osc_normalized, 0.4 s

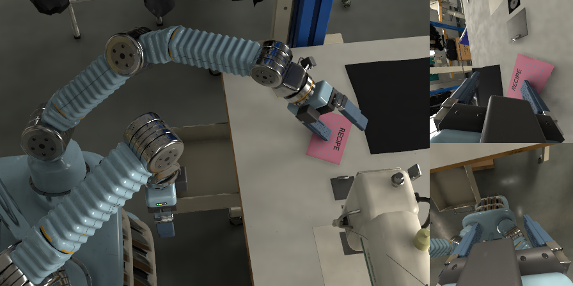R 344 -166 921, 0 0 -100, 0 -100 0, 94. L 733 16 833, 68 -36 -64, -57 30 -77, 92. Camera 385 -675 1964, 5 52 -85, 99 -11 -1

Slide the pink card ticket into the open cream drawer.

[0.000, 0.000, 0.000, 0.000, 0.000, 0.000, -1.00, -0.230, 0.010, 0.000, 0.000, 0.000, 0.000, -1.00]
